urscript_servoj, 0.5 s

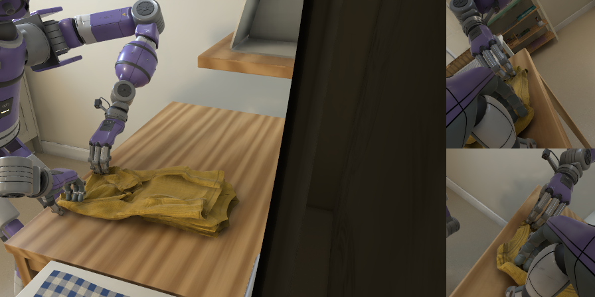R joints 79 64 -55 104 117 -71 -74, 424 -185 20, -3 19 -98, -17 97 19, 31, tips 15 24 124, 21 70 125, 4 70 125, -12 70 122. L joints 142 35 -137 125 25 -7 61, 394 -10 21, 3 -19 -98, -17 97 -20, 33, tips 16 -22 124, 21 -70 125, 4 -70 125, -12 -70 121. Torso joints 323. Base. Camera 1044 -708 592, -32 81 -49, 92 38 3
servoj([1.3786, 1.1100, -0.9606, 1.8129, 2.0362, -1.2334, -1.2891]) # right
rq_move(172) # right
set_thumb([0.015, 0.024, 0.124]) # right
set_index([0.021, 0.070, 0.125]) # right
set_middle([0.004, 0.070, 0.125]) # right
set_ring([-0.012, 0.070, 0.122]) # right
servoj([2.4732, 0.6049, -2.3931, 2.1871, 0.4423, -0.1140, 1.0573]) # left
rq_move(169) # left
set_thumb([0.016, -0.022, 0.124]) # left
set_index([0.021, -0.070, 0.125]) # left
set_middle([0.004, -0.070, 0.125]) # left
set_ring([-0.012, -0.070, 0.121]) # left
set_torso([0.323])
set_base([0.000, 0.000, 0.0000])

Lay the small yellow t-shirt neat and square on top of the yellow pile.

servoj([1.3917, 1.1140, -0.9578, 1.8229, 2.0283, -1.2451, -1.2679]) # right
rq_move(174) # right
servoj([2.5179, 0.5781, -2.4164, 2.1948, 0.4679, -0.1132, 1.0692]) # left
rq_move(174) # left
set_thumb([0.015, -0.023, 0.124]) # left
set_middle([0.004, -0.069, 0.125]) # left
set_ring([-0.013, -0.070, 0.122]) # left
